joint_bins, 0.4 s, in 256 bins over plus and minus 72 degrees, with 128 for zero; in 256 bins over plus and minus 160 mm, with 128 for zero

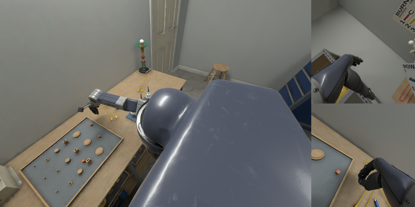R joints 48 56 -64 52 39 -50 16, 646 -413 88, 0 1 -100, 97 -26 0, 1, tips 16 38 124, 24 53 126, 6 56 125, -10 42 56, -21 42 51. L joints 82 27 -72 134 -39 -82 33, 398 455 393, 34 71 -62, -45 -45 -77, 96, tips 15 12 123, 21 -106 124, 4 -106 125, -13 -107 122, -28 -104 102. Torso joints 609. Base. Head -70 46. Camera 60 -79 721, 23 -65 -72, -94 -34 0

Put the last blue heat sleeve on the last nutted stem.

128 128 128 128 128 128 128 1 128 128 128 128 128 128 128 128 128 128 128 128 128 128 128 127 128 128 128 128 127 128 255 128 128 128 128 128 128 128 128 128 128 128 128 128 128 128 128 127 126 126 128 128
